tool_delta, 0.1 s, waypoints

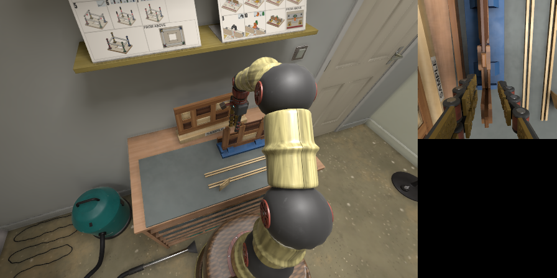R 141 715 643, 0 100 0, 33 0 -94, 32. Camera 947, 0 79 61, 100 0 0

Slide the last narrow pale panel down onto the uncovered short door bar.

R490517452500500501500
